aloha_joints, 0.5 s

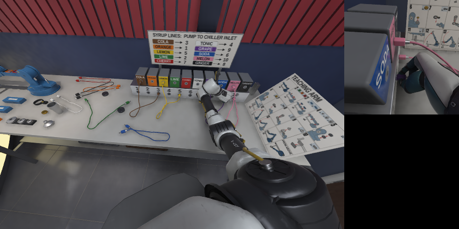R joints 39 29 50 -26 -84 131, 495 -647 44, 38 -40 -84, -71 -70 1, 0, tips 8 41 122, 15 63 128, 6 45 63, -10 43 55, -22 42 51. Torso joints 353. Base. Head -25 48. Camera 75 -38 600, 58 -28 -76, -42 -91 1
[0.672, 0.503, 0.873, -0.449, -1.462, 2.288, 0.00, 0.008, 0.041, 0.122, 0.015, 0.063, 0.128, 0.006, 0.045, 0.063, -0.010, 0.043, 0.055, -0.022, 0.042, 0.051, 0.353, 0.000, 0.000, 0.000, -0.436, 0.838]

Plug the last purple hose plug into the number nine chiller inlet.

[0.558, 0.554, 1.034, -0.344, -1.414, 2.184, 0.00, 0.008, 0.040, 0.122, 0.016, 0.063, 0.128, 0.006, 0.045, 0.063, -0.010, 0.043, 0.055, -0.021, 0.042, 0.051, 0.353, 0.000, 0.000, 0.001, -0.436, 0.838]
